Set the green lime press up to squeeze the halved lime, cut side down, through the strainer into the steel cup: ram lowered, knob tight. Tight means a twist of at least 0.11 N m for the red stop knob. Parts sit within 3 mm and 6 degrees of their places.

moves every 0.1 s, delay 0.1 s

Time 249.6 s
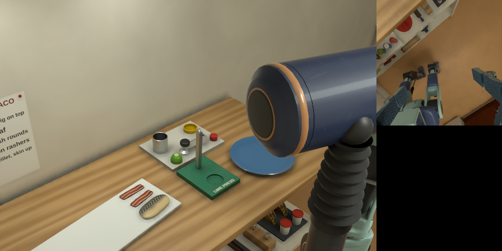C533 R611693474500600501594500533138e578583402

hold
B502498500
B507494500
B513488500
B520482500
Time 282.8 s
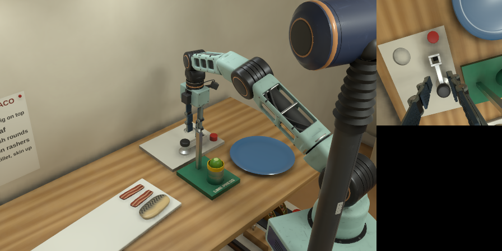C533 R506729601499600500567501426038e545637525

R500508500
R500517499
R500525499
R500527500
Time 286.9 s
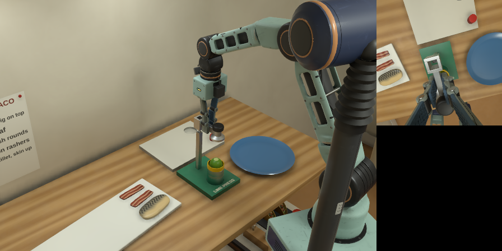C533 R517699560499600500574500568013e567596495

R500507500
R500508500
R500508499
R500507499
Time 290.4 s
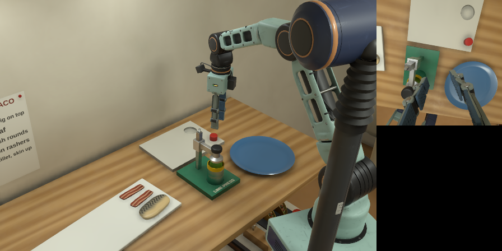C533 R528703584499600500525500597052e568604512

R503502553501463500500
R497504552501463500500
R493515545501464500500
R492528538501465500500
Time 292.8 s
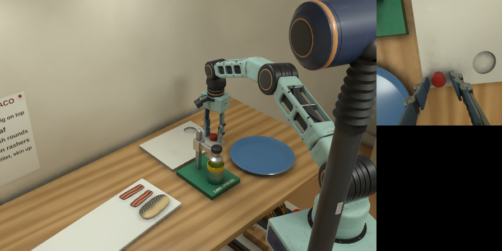C533 R526744616499600500421499561038e566646542

hold
hold
hold
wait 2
R500490500500499500500
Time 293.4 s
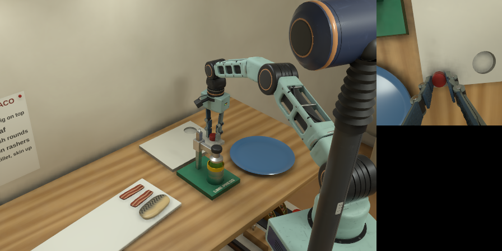C533 R526744616499600500421499561030e566646542

R499479500500497500500
R499464499500491500500
R499455497500485500500
R499450495500480500500
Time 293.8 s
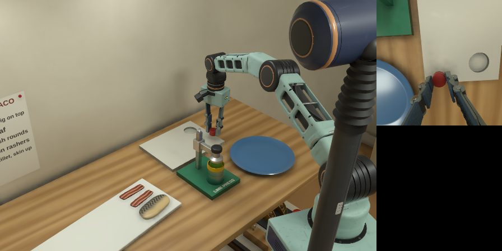C533 R525732616499600501415499553030e568639540

R498449492499475500500
R495448486499471500500
R494451481500470499500
R491455473500470499500
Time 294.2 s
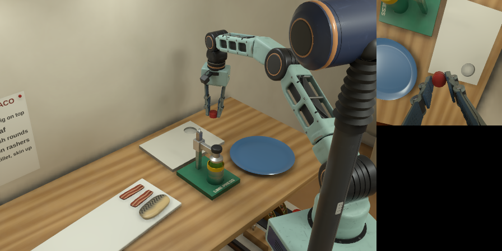C533 R524710611499600501401499517030e570627534

R489463466499469499500
R486475458499469500500
R485486453499470500500
R484494449500471500500
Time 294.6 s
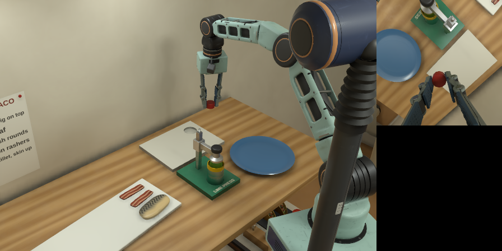C533 R519696595499600501405499470030e574612524

R484500450499474500500e503476474
R485503453499478499500e500482478
R486505459499483499500
R491507474499490500500
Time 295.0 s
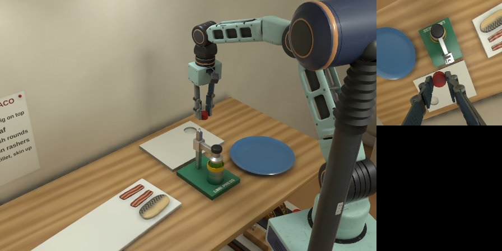C533 R512696574500600501422501438030e575604514

R496509486
R499506496499499500500
hold
hold
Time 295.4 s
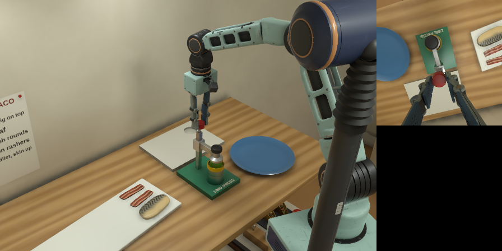C533 R510699568500600500426500433030e574603514

R500500500
hold
R500501499
R500503499500500501500
R500503499
R500503500
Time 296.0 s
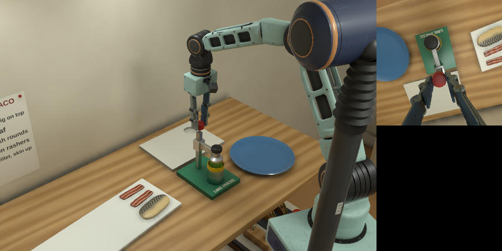C533 R510700568499600500426500433030e575603514

R500504500
R500505500
R500505500
R500505500
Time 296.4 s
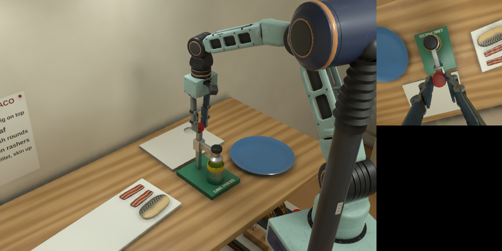C533 R510701568499600500426500433030e575603514

hold
hold
R500502500500514500500
R500502500500530500500
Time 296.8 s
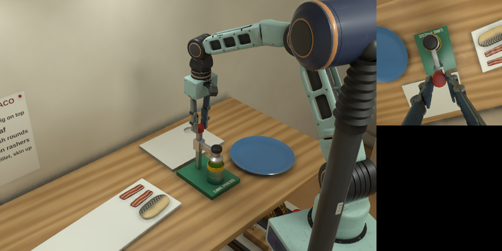C533 R510702568499600500421499439030e574603514

R500502500500542500500
R500502500500551500500
R499502500500554500500
R499502500500555500500
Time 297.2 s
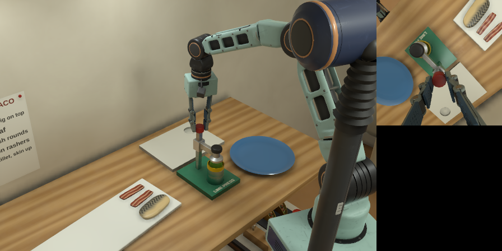C533 R510702568499600500400499505030e571603511

R499502500500555500500
R499502500500556500500
R499502500500555500500
R499501500500555500500
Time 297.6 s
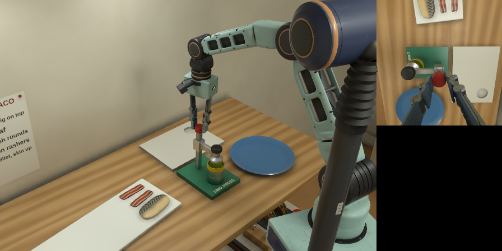C533 R510702568499600500428499569030e567602508

R499501500500556500500
R499501500500555500500e488500490
R499501500500556500500
R499501500500556500500
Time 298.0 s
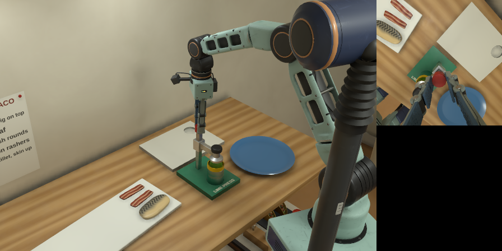C533 R510702568499600500503500600030e563602504

R499501500500555500500
R499501500500554500500
R499501500500555500500
R499501501500554500500
